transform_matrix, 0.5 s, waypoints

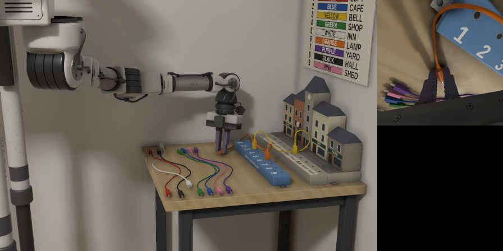R 733 386 18, -11 -12 -99, 74 -67 0, 13. Base. Camera 318 -1146 517, 19 95 -25, 98 -19 0
matrix: 0.659 0.744 -0.112 0.733 0.733 -0.668 -0.124 0.386 -0.167 0.000 -0.986 0.018; gripper: 0.013
base: 0.000 0.000 0.000

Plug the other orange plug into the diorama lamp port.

matrix: 0.903 0.402 -0.153 0.728 0.396 -0.916 -0.067 0.391 -0.167 0.000 -0.986 0.030; gripper: 0.000
